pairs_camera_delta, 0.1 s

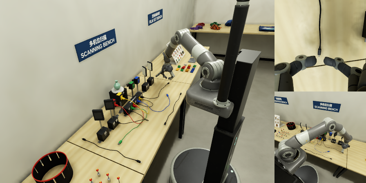R 327 -139 1860, 12 80 59, -76 -31 57, 17, tips 0 -21 158, 30 125 157, 0 19 160, -30 124 157. Base. Camera 956, -8 -85 -52

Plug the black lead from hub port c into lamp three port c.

position x=+0 y=+5 z=+5 rotation rx=+0.6 ry=+0.0 rz=+0.0 grip=-1 thumb thumb_x=+0 thumb_y=+0 thumb_z=+0 index index_x=+0 index_y=+0 index_z=+0 middle middle_x=+0 middle_y=+0 middle_z=+0 ring ring_x=+0 ring_y=+0 ring_z=+1
